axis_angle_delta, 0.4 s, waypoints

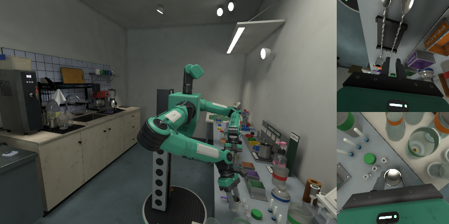R 373 -490 76, 35 -23 -91, -54 -84 0, 41. L 408 -123 84, 1 -49 -87, 100 8 -3, 18. Base. Camera 215 -1139 605, -25 95 -20, 96 27 4

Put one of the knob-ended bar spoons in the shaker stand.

right position: 0.0 0.0 0.0; gripper: 3.5
left position: 0.0 0.0 -0.9; rotation: -0.21 -0.43 -0.88 3.3
base: 0.0 0.0 0.0
